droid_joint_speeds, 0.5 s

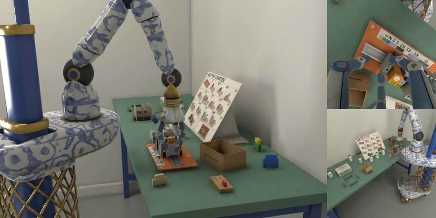R joints 53 31 0 130 -3 18 -107, 267 -281 74, 0 -2 -100, 56 83 -2, 49, tips 0 -39 147, 26 14 147, -25 13 147. Torso joints 548. Base. Camera -656 -1120 516, 70 67 -24, 69 -72 -2

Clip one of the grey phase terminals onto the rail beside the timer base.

[0.01, 0.07, 0.01, -0.02, 0.00, -0.03, 0.00, 0.76, 0.000, 0.000, 0.000, 0.000, 0.000, 0.000, 0.000, 0.000, 0.000, 0.000, 0.000, 0.000, 0.000]
